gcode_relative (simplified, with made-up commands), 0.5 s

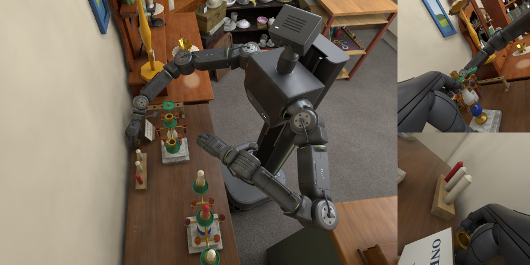R 679 -155 31, 16 21 -96, 61 75 26, 25, tips 13 20 104, 20 57 105, 6 58 105, -8 34 53, -17 33 48. L 406 122 253, -3 -48 -88, -45 79 -42, 81, tips 13 10 103, 18 -89 104, 3 -90 105, -11 -90 102, -24 -88 86. Base. Camera 619 512 951, -22 -54 -81, -93 38 0

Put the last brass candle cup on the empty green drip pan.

T1 G91 G1 X-18.9 Y-18.8 Z70.7 A-1.2 B-3.5 C1.0 S9.4
T1 M100 (thumb) 0.0 1.1 -0.5
T1 M100 (index) -0.5 -2.0 -0.8
T1 M100 (middle) 0.0 -1.1 -0.3
T1 M100 (ring) 0.1 -0.1 -2.7
T1 M100 (little) -0.3 0.0 -2.3
